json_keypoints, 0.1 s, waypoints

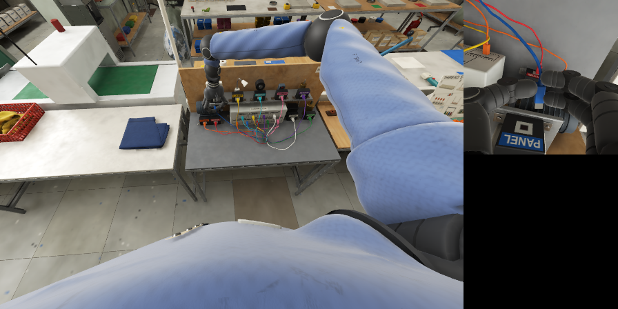R 869 47 200, 5 4 -100, -24 97 3, 5, tips 0 -16 158, 15 9 159, -15 14 160. Base. Camera 128 -8 878, 52 -3 -86, -6 -100 0
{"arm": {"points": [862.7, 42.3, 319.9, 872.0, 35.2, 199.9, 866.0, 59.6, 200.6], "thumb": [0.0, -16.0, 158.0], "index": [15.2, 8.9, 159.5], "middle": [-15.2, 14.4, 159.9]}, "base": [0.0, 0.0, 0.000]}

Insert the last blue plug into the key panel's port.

{"arm": {"points": [884.0, 41.7, 323.6, 891.7, 36.0, 203.5, 889.8, 55.9, 204.1], "thumb": [0.0, -1.9, 149.4], "index": [15.2, -1.2, 153.4], "middle": [-15.2, 2.2, 153.1]}, "base": [-0.1, 0.0, -0.001]}
